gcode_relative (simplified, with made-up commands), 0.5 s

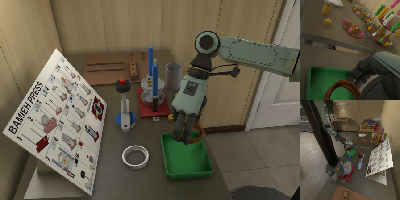R 440 12 881, -1 -2 -100, 40 92 -2, 79, tips 19 7 149, 31 106 150, 8 106 150, -13 52 67. Camera 483 564 1408, 12 -79 -61, -99 -14 -1

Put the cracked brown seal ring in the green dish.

G91 G1 X2.2 Y25.6 Z-34.9 A0.0 B-0.1 C2.4 S64.3
